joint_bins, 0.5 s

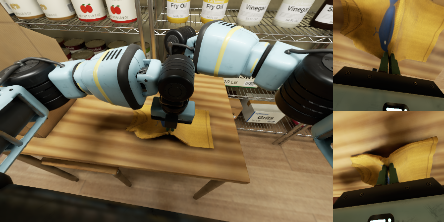R joints 126 0 -97 58 -76 87 57, 574 35 894, -9 5 -99, 1 -100 -5, 7. L joints 116 18 -84 109 83 -99 91, 440 30 890, 9 5 -100, 1 -100 -5, 5. Torso joints 356. Base. Head 8 50. Camera 208 11 1253, 64 9 -77, 14 -99 0

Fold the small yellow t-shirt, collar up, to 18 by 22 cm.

140 131 139 129 137 134 130 9 161 126 120 123 158 125 128 10 127 128 128 128 128 128
